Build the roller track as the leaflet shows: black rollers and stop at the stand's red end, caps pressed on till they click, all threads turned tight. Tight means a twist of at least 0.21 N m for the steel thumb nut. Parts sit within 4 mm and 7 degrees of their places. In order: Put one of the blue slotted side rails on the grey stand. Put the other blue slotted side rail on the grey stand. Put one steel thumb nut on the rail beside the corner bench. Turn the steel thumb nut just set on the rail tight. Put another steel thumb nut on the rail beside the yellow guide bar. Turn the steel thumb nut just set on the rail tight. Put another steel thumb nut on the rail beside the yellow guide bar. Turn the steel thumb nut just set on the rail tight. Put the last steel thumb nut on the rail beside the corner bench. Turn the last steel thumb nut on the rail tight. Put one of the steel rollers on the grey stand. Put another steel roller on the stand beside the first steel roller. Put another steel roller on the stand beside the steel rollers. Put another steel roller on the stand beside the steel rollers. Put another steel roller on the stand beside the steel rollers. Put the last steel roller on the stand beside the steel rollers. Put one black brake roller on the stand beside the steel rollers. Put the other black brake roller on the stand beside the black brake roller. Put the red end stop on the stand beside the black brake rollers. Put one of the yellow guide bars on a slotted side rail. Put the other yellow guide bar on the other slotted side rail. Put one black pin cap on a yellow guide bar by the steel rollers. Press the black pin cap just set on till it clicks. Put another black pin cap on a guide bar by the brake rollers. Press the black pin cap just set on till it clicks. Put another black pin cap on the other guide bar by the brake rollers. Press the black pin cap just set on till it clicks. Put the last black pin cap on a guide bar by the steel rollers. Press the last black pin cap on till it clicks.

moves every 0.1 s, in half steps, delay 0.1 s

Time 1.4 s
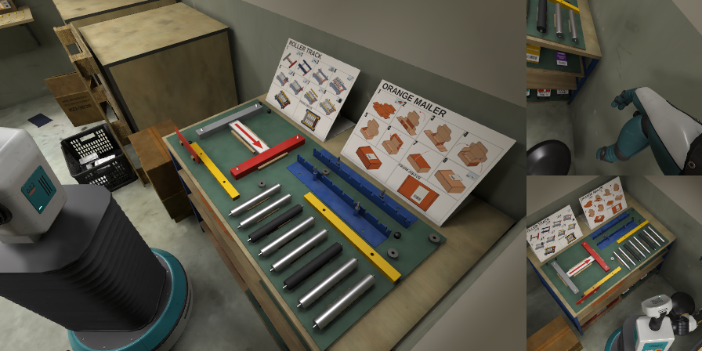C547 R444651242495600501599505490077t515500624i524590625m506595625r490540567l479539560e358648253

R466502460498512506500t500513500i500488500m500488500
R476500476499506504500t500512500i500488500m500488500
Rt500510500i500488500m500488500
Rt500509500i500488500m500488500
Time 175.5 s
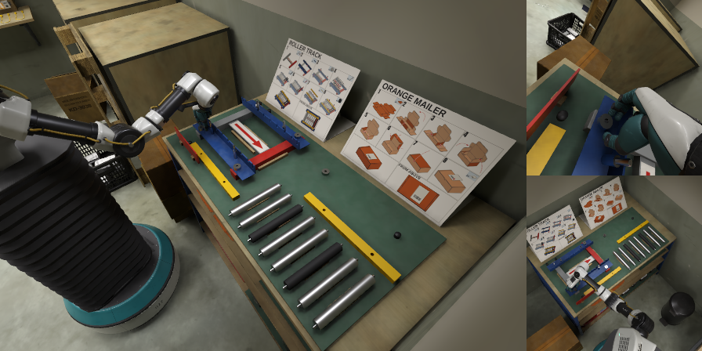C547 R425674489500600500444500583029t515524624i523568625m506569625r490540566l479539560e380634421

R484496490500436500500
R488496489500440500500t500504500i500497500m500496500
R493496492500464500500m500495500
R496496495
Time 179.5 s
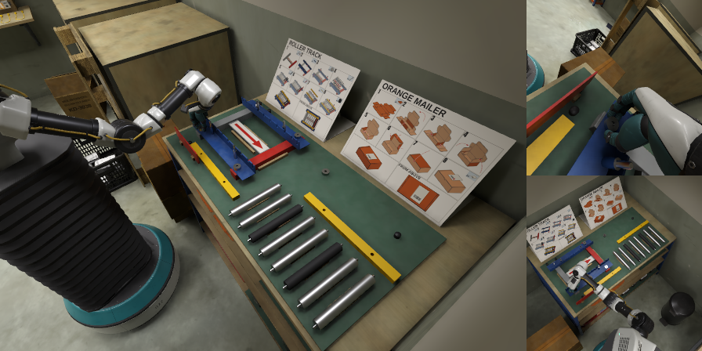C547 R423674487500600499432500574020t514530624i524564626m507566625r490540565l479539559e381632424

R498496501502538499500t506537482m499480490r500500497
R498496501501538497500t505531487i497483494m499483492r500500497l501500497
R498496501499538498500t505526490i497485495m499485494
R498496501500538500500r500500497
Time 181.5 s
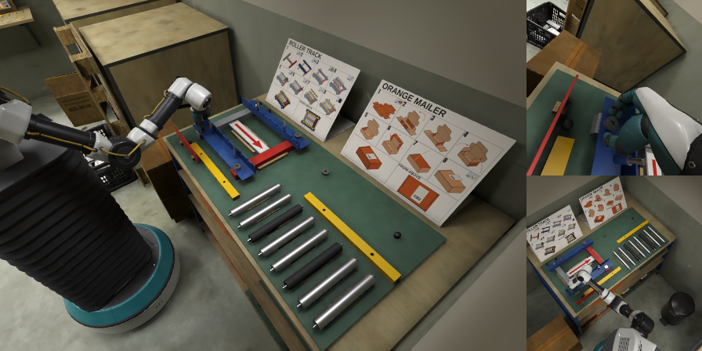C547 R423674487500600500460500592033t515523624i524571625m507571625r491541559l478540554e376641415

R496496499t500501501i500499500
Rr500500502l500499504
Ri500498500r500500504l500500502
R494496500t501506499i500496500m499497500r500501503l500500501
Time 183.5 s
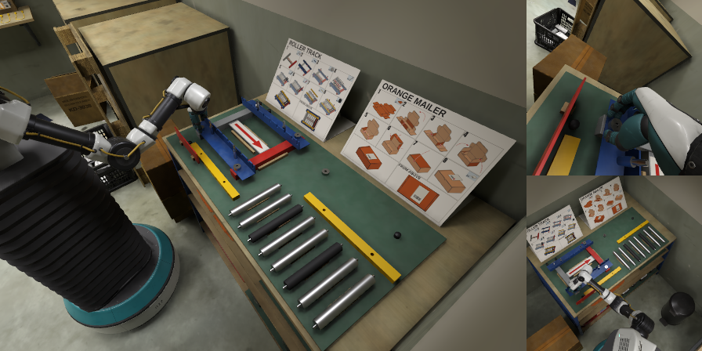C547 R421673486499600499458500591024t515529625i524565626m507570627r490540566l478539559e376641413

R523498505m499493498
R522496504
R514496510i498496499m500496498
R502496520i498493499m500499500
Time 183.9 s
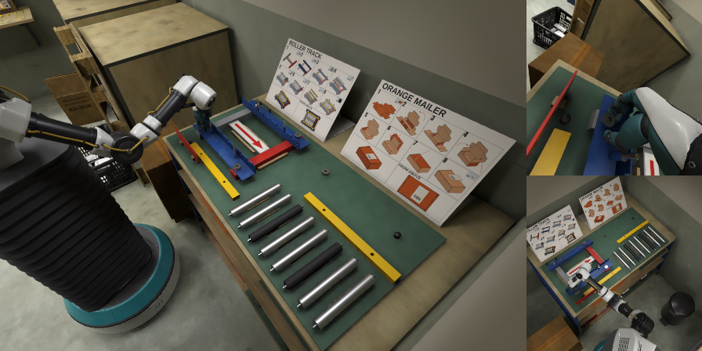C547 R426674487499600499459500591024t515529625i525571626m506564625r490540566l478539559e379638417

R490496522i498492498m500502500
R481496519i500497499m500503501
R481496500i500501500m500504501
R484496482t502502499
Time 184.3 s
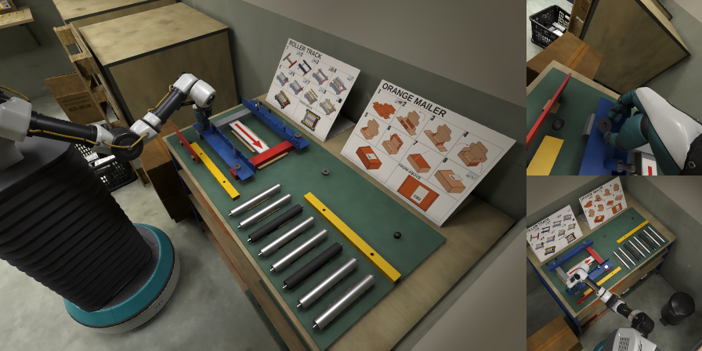C547 R424674491500600499459501591024t512525625i523563625m506565625r490540566l478539559e378637420

R481496479t504504499
R473496488t506503499m500499500
R470496503t504504499m500499500
R468496512
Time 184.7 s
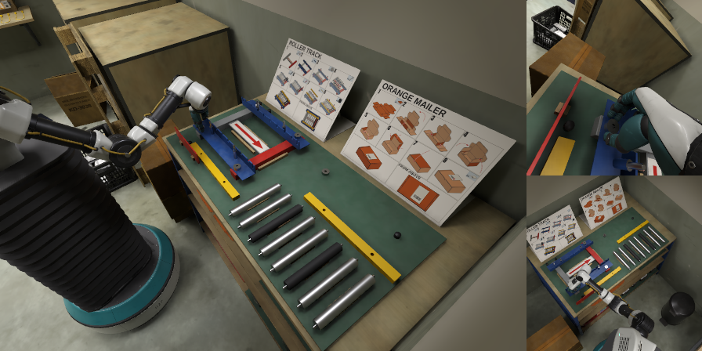C547 R421674487500600499459501591025t515526625i523565625m506566625r490540566l478539559e376640416

R475498495t501505499
R487496473t500507498
R506496467t499502500
R519496479t498499500
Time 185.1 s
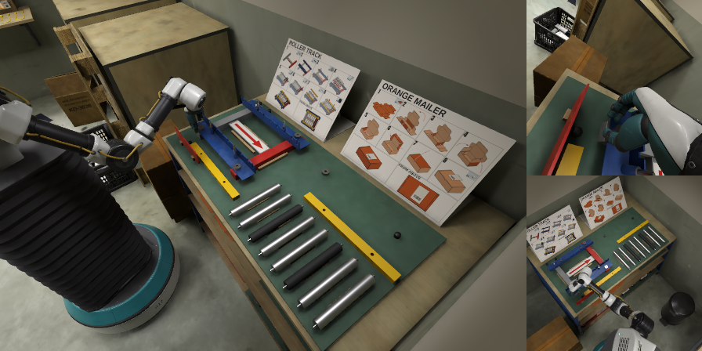C547 R417674485500600499459501591020t517531623i523565625m506565625r490540566l478539559e374643413

R521498500t498498501
R521498514
R524498516
R522498510m499494498
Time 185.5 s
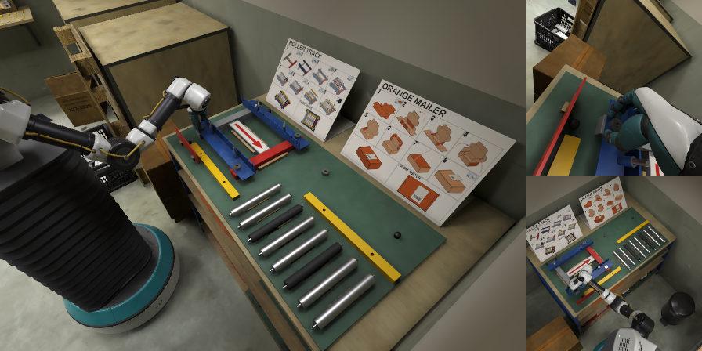C547 R421674486499600499458500591024t515529624i523565625m507570627r490540566l478539559e376641413

R523496505m499493498
R522496504m499493498
R511496509i499495499
R499496517499496498500t500495500i499498499m500504500
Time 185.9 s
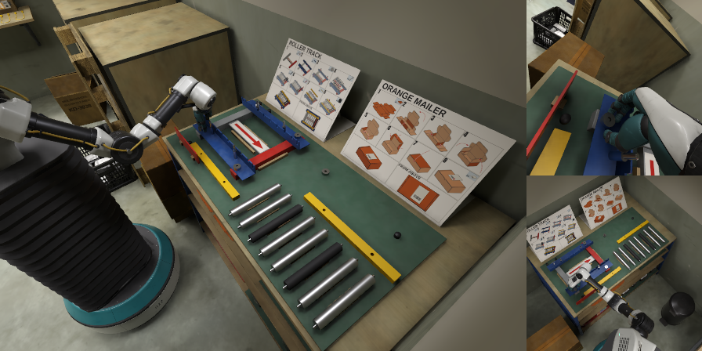C547 R426674487499600499459500591023t515529624i524571626m506563625r490540566l478539559e379638417

R494496514499482498500i499498499m501507501
R492498507500466500500
R487496500502450499500i500501500
R484496495502440499500i500501500
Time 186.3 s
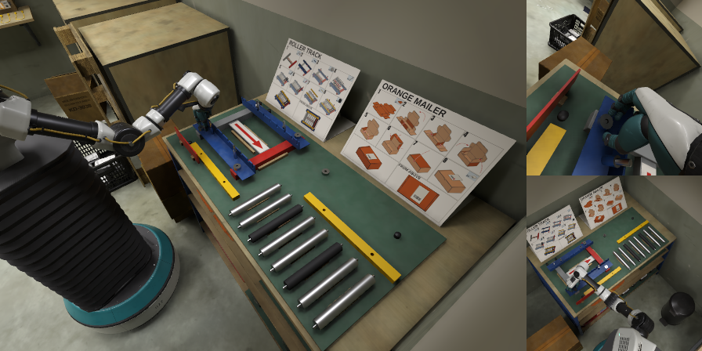C547 R425674489499600499443500582030t515524624i523568625m506569625r490540566l478539559e380634422

R484494490500436500500i500501500m500501500
R488494487500442500500t500506500i500496500m500495500
R493496492500466500500
R496498495i500496500m500495500
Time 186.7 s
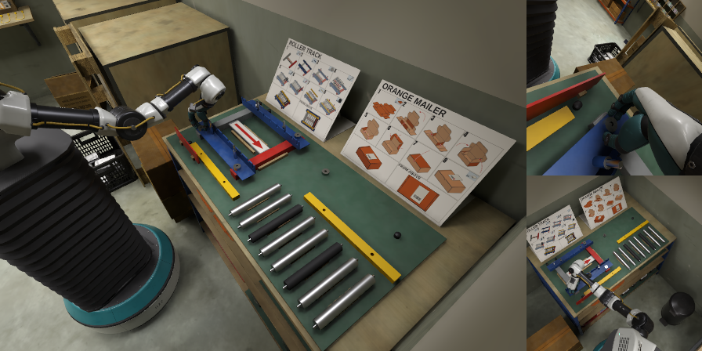C547 R423674488499600500414500551026t515526625i523567625m507567626r490540566l478539559e383624431

Rt500499500i500495500m500494500
R497496499500508500500i500495500m500499500
R497498499499526498500t501508498i500497499m500496498
R499498496499544498500t503525492i499492497m499491495r500500498l501500498
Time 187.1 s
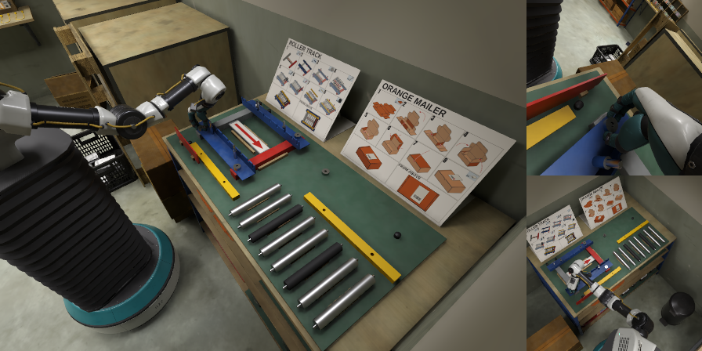C547 R423674487499600499415500553023t515526625i524563626m507564626r490540566l478539559e383624431

R497496497500552500500t505538484i497485494m499483492r500500497
R497496499500554500500t507540482i497482493m499480491l501500497
R496496501500554500500m499479490r500500497
R496496501500554500500i497482493r500500497l501500498
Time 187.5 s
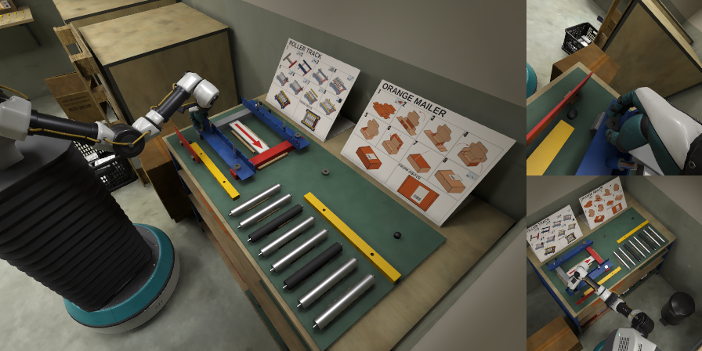C547 R423674487500600499441501581018t512531624i524562625m508565626r490540563l479539557e380634421

R498496501500554500500i497484493m496478489l501500498
R498496501502554499500t511538482i497485494r500500497l500500498
R500494500501554497500
R498494501499548498500t509529488i497488496m503484493l500500499
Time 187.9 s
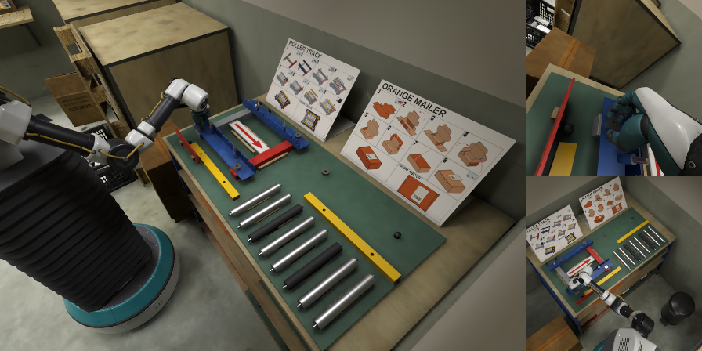C547 R422674487499600500477500597015t510532623i525561625m501562624r490540560l479539554e375642413

R499494503t504509498i498495499m504496499r500500501l501500500
R501494502500502500500t501497501i499500500m502503501l501500501
R498494501500484500500t501495500i499502499m500505500
R497496499500472500500t501495500i499504499m500507500
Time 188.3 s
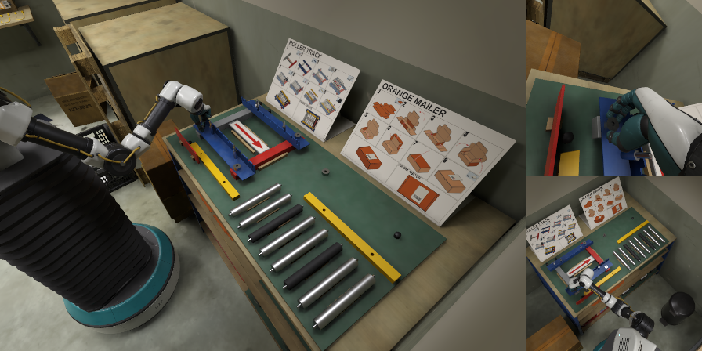C547 R422674487499600500490500599019t509529624i525563625m504564626r490540560l479539554e371645411

R499496498500452500500t503493500i499507500m501508500r500500502l500500502
R500496500500434500500t504495500i499507500m502503500
R498496501500426500500t504498501i500504501m502500500r500500502
R496496501500424500500i500500501r500500502l500500502
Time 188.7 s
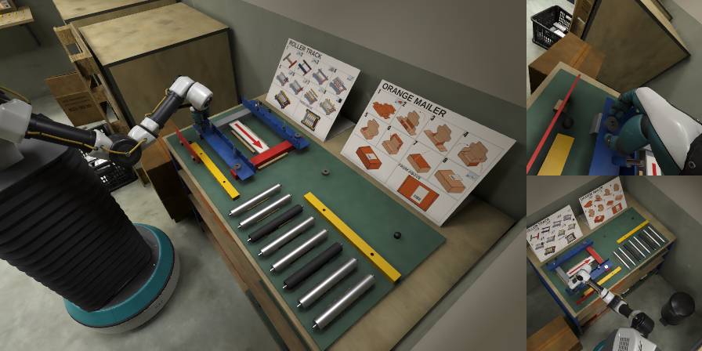C547 R423674487500600499452500588033t513523624i524570625m505571626r491540562l479539556e377640416

R496496499500426500500
R497496499500430500500t501501500i500499500r500500502l500500502
R497496499500454500500r500500502l500500502
R496494499500480500500
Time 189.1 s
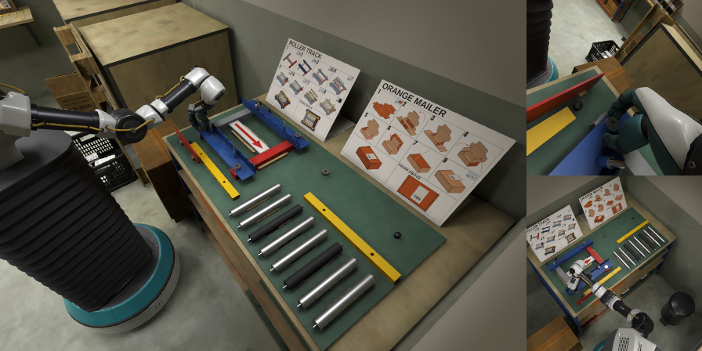C547 R423674487499600500415500553031t514523625i524570626m506570625r491540564l479539558e382626429

hold
R497496499
hold
Rt500504500i500496500m500496500
R498496501499502498500t500506500i500495500m500495500
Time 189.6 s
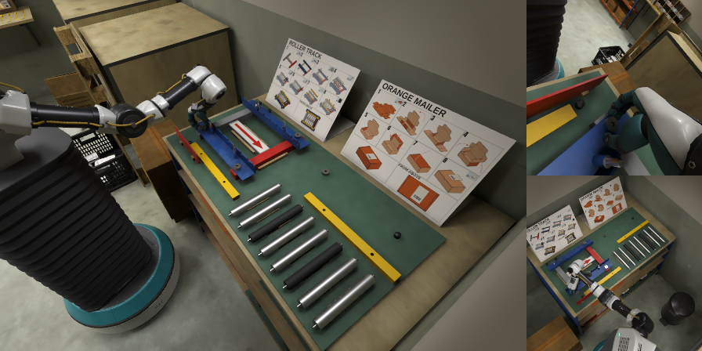C547 R423674487499600499413500549031t515524625i524570625m506570625r491540566l479539560e383623432

R497498499i500495500m500495500
R497498499502502499500t500505500i500495500m500495500
R497498499500504500500t500503499i500498499m500498499
R497498499500516500500t502519494i498491497m500492496r499501499l500500498
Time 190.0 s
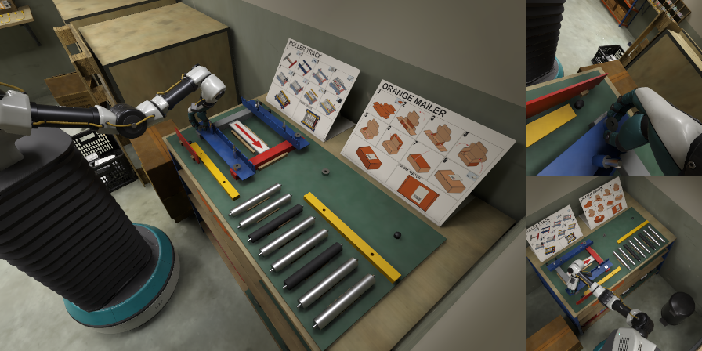C547 R423674487500600500413500550022t515528625i524565626m506565626r491540566l479539560e383623432

R497498499500530500500t504533486i497484494m499485493r500500497
R497496497500536500500t505539481i497480492m499482491l501500497
R496496499500538500500r500500497
R496496501502538499500t508537482i497480492m499482491r500500497l501501497
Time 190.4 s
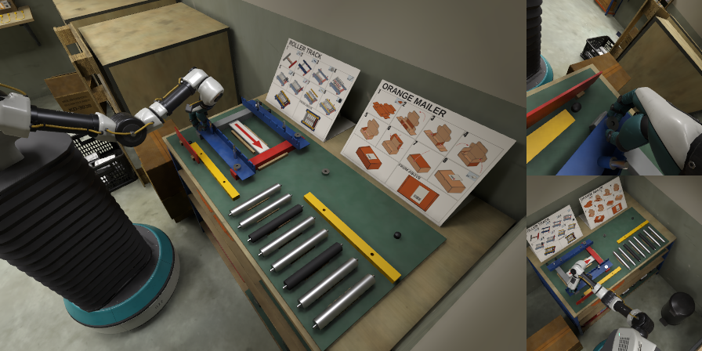C547 R423674487500600499424500565018t512531624i524564625m506564625r490540563l479539557e381629426

R496494501501538497500t510536482i496481493
R496494501499538498500t512536483r500500497l500500498
R496494501500538500500t513536482i495481493m501482492r500500497l500500498
R498494501502540499500
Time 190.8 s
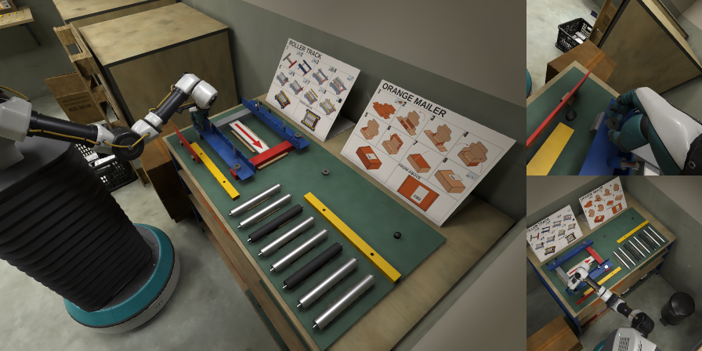C547 R423674487500600499445501583016t508532623i525563625m504563624r490540560l479540555e379637419

R498494501502538499500t516537482r500501498l500501498
R497494499500530500500
R498494501499520498500t519537482m498481491r499501499
R498494501499516498500
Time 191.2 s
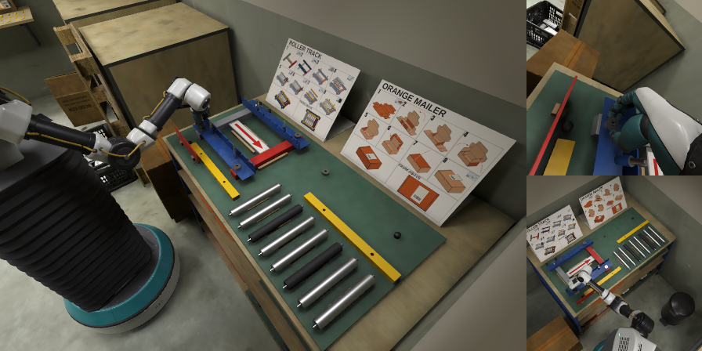C547 R423674487499600500468500595015t506533623i524562625m507564625r491541558l479541552e375642414

R497494499500514500500t521537481r499501499l500501499
R497494499500514500500
R496494499499514498500t521537481i497481492m501484493r500501499
R496494499499514498500
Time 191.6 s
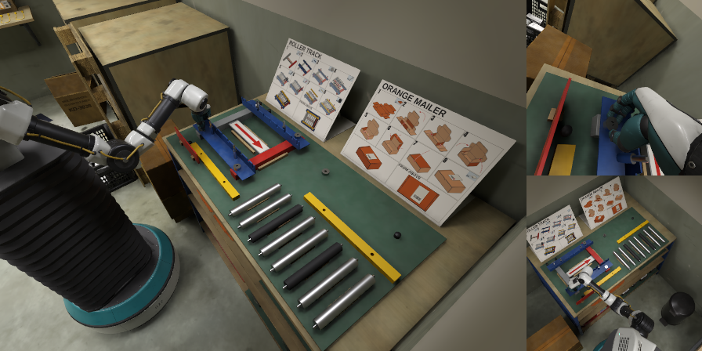C547 R423674487500600500478500597014t507533623i524563625m504561624r490542557l478542551e374643413

R493494498500514500500t521537481i496479491m500486493r500502499
R493494498500514500500
R493496498498514501500t522536481i494479491m499485492
R492494501498514501500i493478490m501487493
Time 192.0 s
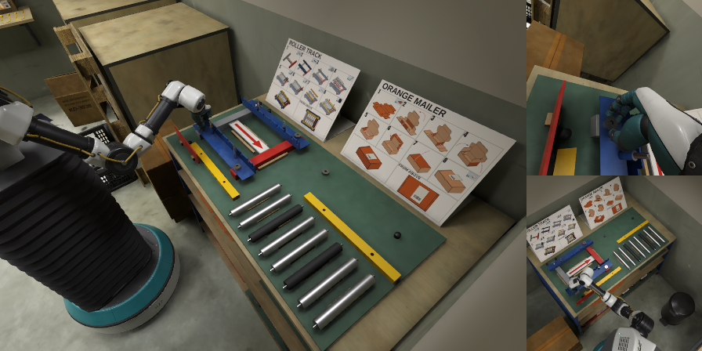C547 R423674487500600500487500599012t507534623i527563625m505560624r490543556l478542551e372645411

R492494501500514500500
R497496499500498500500
hold
Ri494476489m499486493
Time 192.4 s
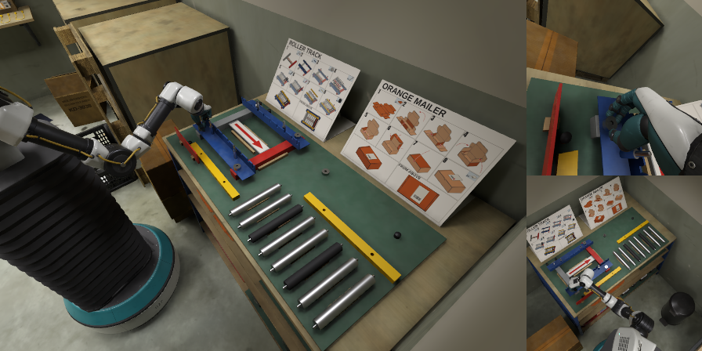C547 R424674487500600501491499600013t508534623i526563625m506560624r490543556l478542551e372645411

hold
Ri492475489
R496496499500500500500i489476489
hold
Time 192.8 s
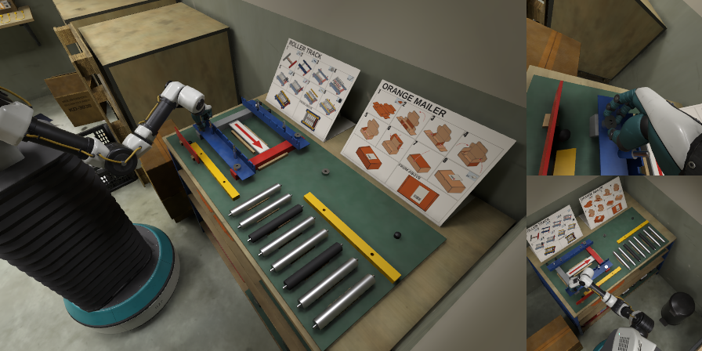C547 R424674487501600501489500599010t510534623i532560624m506559623r490543556l478542551e372645411

hold
R497496499i496474489m500489495
Ri501477491
R497496499500500500500
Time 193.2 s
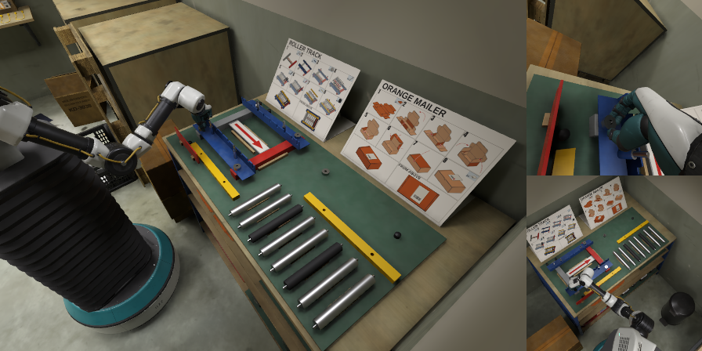C547 R424674487501600501488499599013t510534623i519565625m506558623r490543556l478542551e372645411

hold
Rt518535481i498475490
Ri497472488m500498498
Rm500505503
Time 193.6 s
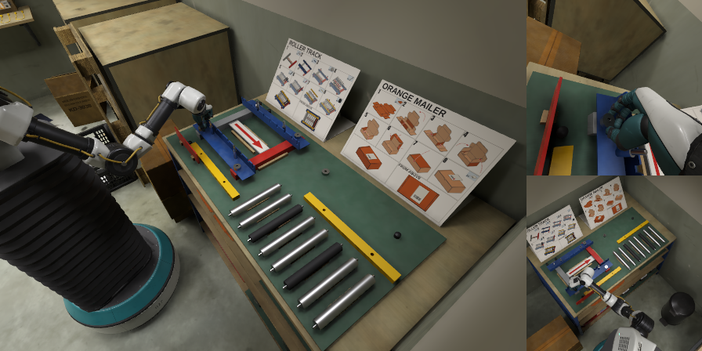C547 R425674487502600502488498599007t515536623i522566626m505549619r490543556l478542551e373645411

hold
Ri494470486
R485496500
Rt512529485i494476490m500502500
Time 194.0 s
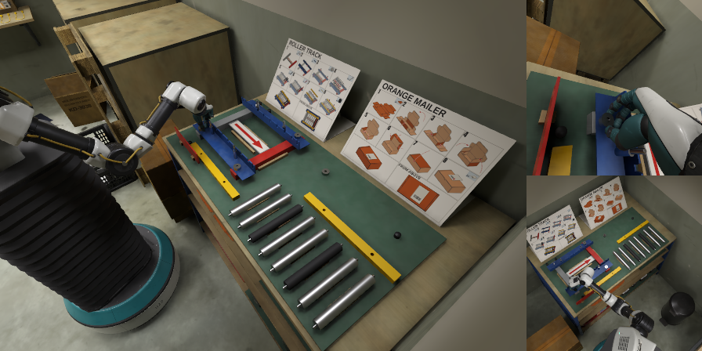C547 R426674487502600502489499599008t516536623i526566626m505551621r490543556l478542551e373645411

Rt506513496i497489497m500501500
Rt500499500i501500500
Rt501497500i502503500m500502500
Rt502496500i502505500m500505501
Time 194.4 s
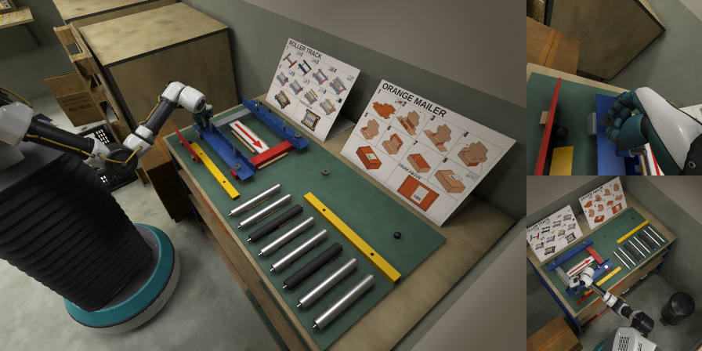C547 R425674487502600501489499599011t514533623i525567626m505552621r490543556l478542551e373645411

Rt503490500i500509499m500516503r500498504l501498502
Rt503490500i499505499m501520504r500499503l501497503
Rt501492501i498499500m501523505r500498507l500498505
Rt499498501m502523505r500500504
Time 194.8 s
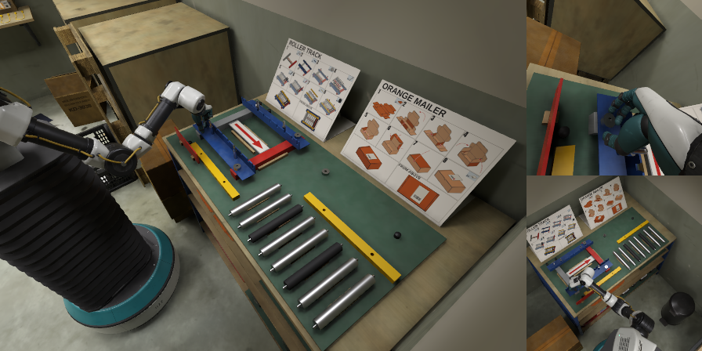C547 R425674486502600501489499599029t516524623i525575625m506560622r490542559l479539553e373645411

R491492505497488503500m501519503r500500504l500500503
R490478503495470504500i500498500m500512501r500500502
R492454500496458501500m500501501r500500502l501500502
R496432495498456501500t500499500i500501500m499493500r500499503
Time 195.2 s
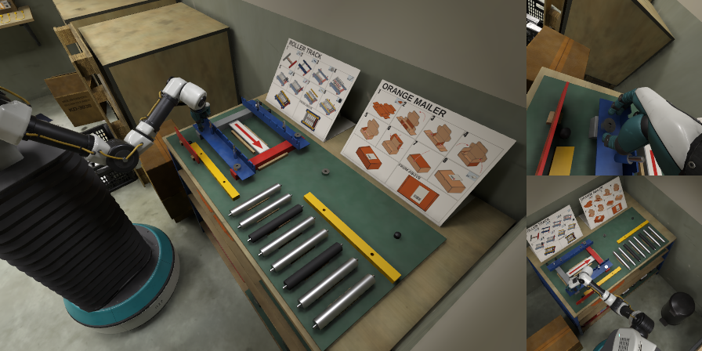C547 R423671488500600500474500597039t515523624i524571626m507582626r490541563l478539557e374643413

R519424481m499490499r500500502l500500502
R549428468500498500500r500499501
R569440453500516500500l500500501
R579452446500526500500
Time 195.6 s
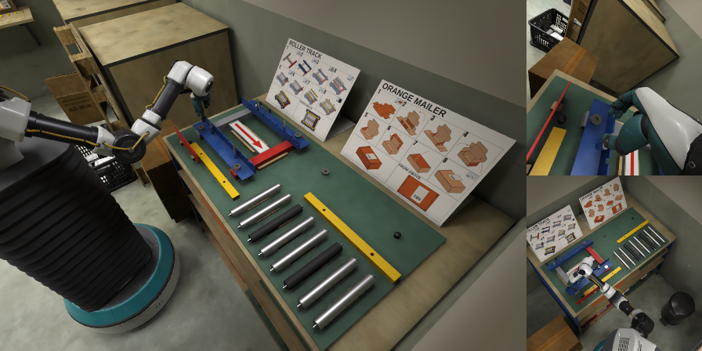C547 R430656483500600500462500593035t515522624i524572626m506573625r490541566l478539559e383635414

R580460441500532500500
R579464439500532500500
R579464437500532500500
R578466434499532498500
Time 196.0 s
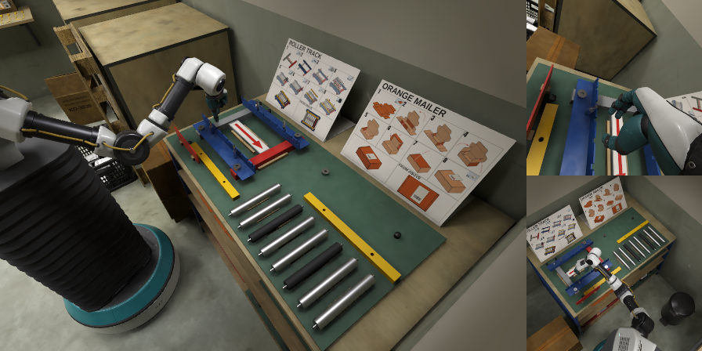C547 R448649470499600499484500599035t515522624i524572626m506572625r490540566l478539559e393627404

R575468432499534498500
R573472431500534500500
R571476427500534500500
R570478423499534498500
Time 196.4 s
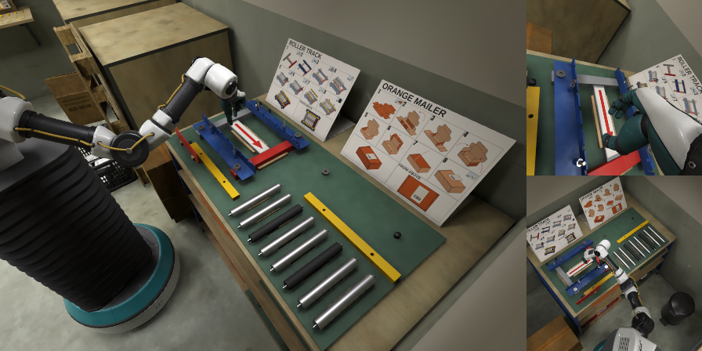C547 R465643455499600500510501600035t515522624i524572626m506572625r490540566l478539559e399620395

R567480420499534498500
R565484419499534498500
R563488415499536498500
R559490414499536498500
